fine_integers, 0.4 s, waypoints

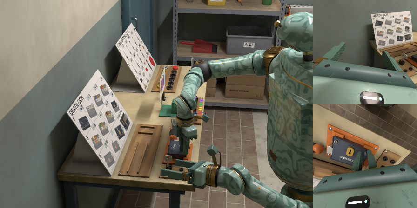R 467 -129 41, 0 -1 -100, -33 94 -1, 16. L 579 178 179, 83 -56 -7, -55 -78 -30, 110. Base. Camera 812 1299 966, -15 -89 -44, -99 17 -1
46713,-12910,4055,-5233,30952,-147,1609,57880,17769,17851,19535,-9329,19958,11000,0,0,0

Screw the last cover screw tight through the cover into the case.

46695,-12884,3948,-18699,25280,-159,1609,57867,17740,17862,19528,-9329,19963,11000,1,-6,-3
